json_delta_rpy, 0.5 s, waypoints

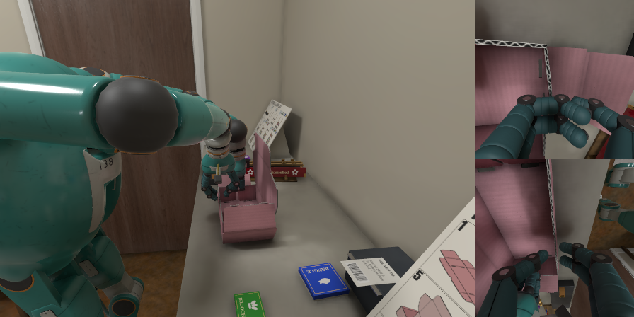R 428 9 88, 0 30 -95, -100 -2 0, 16, tips 0 -18 145, 12 15 147, -12 15 146. L 490 122 26, 3 18 -98, -4 98 18, 0, tips 0 31 129, 12 23 93, -12 22 91. Base. Camera 430 -646 425, 8 94 -33, 100 -9 -2

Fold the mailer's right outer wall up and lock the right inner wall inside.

{"right": {"position": {"x": 19.1, "y": -33.2, "z": 40.3}, "rotation": {"roll": 0.6, "pitch": 5.3, "yaw": -18.7}, "grip": 0.28, "thumb": {"thumb_x": 0.0, "thumb_y": -8.4, "thumb_z": -0.1}, "index": {"index_x": 0.0, "index_y": 11.0, "index_z": 0.0}, "middle": {"middle_x": 0.0, "middle_y": 11.3, "middle_z": 0.0}}, "left": {"position": {"x": -4.1, "y": 0.2, "z": -9.0}, "rotation": {"roll": 0.4, "pitch": 0.4, "yaw": -0.1}, "thumb": {"thumb_x": 0.0, "thumb_y": -0.1, "thumb_z": 0.4}, "index": {"index_x": 0.0, "index_y": -1.4, "index_z": 3.3}, "middle": {"middle_x": 0.0, "middle_y": -1.3, "middle_z": 2.9}}, "base": {"forward": 0.0, "left": -0.1, "turn_left": 0.0}}
